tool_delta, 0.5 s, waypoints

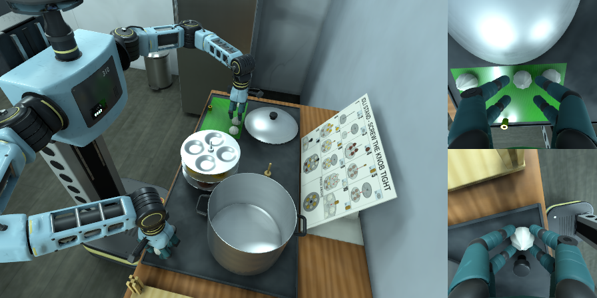R -141 728 282, 0 100 0, -90 0 43, 20, tips 19 -18 130, 19 18 131, -19 19 130, -19 -18 130. L 93 691 837, 0 100 0, -27 0 -96, 38, tips 19 27 131, 19 -28 131, -19 -27 131, -19 27 131. Base. Camera 1556, 4 74 67, 100 -5 0

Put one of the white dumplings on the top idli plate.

R453512424500500500484t500503500i500494498m500495499r500505498 L500500500500500500499t500500500i500500500m500500500r500500500 B500500500
